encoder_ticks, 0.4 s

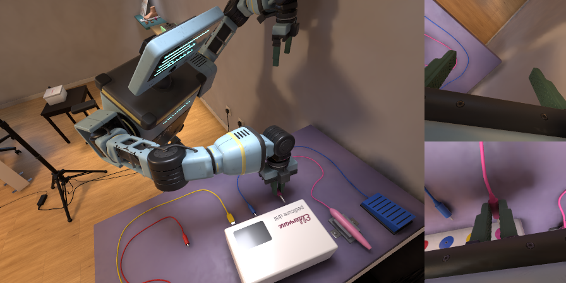R joints 135 7 -105 66 -84 84 -84, 633 -52 52, 13 -11 -98, 62 78 -1, 12. L joints 7 136 52 86 130 -104 32, 477 328 338, 0 0 -100, 0 100 0, 110. Torso joints 297. Base. Camera 728 -449 681, -47 54 -69, 82 55 -13
3585,2132,855,2798,1088,3001,1087,12,2123,3600,2638,3021,3530,862,2413,110,297,0,0,2048

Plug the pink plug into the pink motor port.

3574,2134,852,2774,1084,2995,1069,0,2123,3601,2638,3021,3530,862,2413,110,297,0,0,2048
